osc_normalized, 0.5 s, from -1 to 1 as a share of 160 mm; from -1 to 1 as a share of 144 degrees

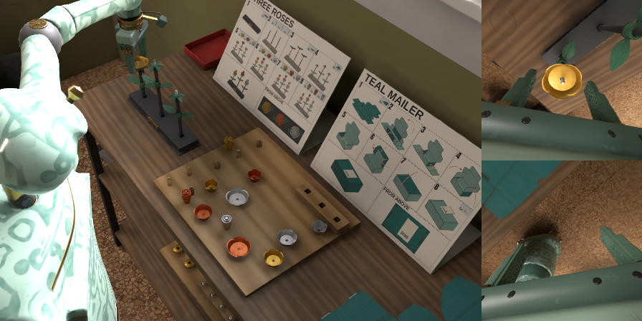R 521 -355 226, 0 0 -100, 0 -100 0, 110. L 235 767 155, 0 0 -100, -42 -91 0, 73. Base. Camera 312 -566 1127, 11 67 -73, 99 -17 -1

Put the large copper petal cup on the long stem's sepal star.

[0.000, 0.000, 0.000, 0.000, 0.000, 0.000, -1.00, 0.043, -0.082, 0.353, 0.000, 0.000, -0.004, -0.33, 0.000, 0.000, 0.000]
